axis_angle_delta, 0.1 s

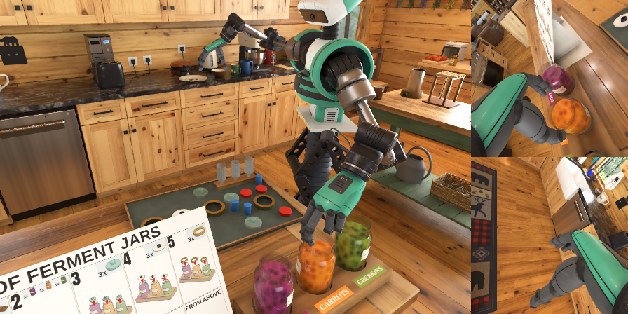R 433 -215 1273, -1 0 -100, 100 -7 0, 96, tips 15 -12 123, 21 106 124, 4 106 125, -13 107 122, -28 104 102. L 166 705 1110, 0 -1 -100, -82 -58 0, 74, tips 15 -2 124, 24 -91 125, 6 -91 125, -10 -40 66, -21 -39 59. Base. Camera 371 1212 1547, -3 -89 -46, -100 3 1

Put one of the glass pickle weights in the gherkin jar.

right position: 0.0 0.0 0.0; thumb: 0.0 0.0 0.0
left position: 0.0 0.1 0.0; thumb: 0.0 0.0 0.0; index: -0.1 -0.1 0.0; middle: 0.0 0.0 0.0; ring: 0.0 0.0 0.0; little: -0.1 0.0 -0.1
base: 0.0 0.0 0.0
